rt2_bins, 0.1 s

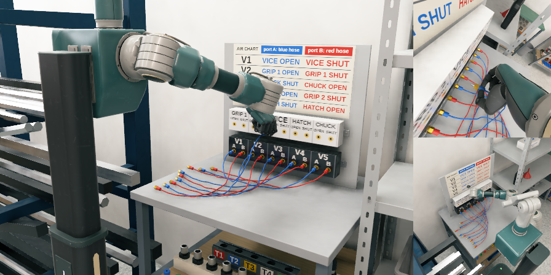R 643 -163 186, 21 13 -97, 1 -99 -13, 1, tips 19 34 106, 19 56 108, 7 45 63, -10 43 56, -22 42 51. Base. Camera -649 -842 562, 78 57 -26, 59 -80 0

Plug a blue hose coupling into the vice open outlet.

0 128 128 128 128 128 128 255 128 128 128 128 128 128 128 128 128 128 128 128 128 128 128 128 128 128
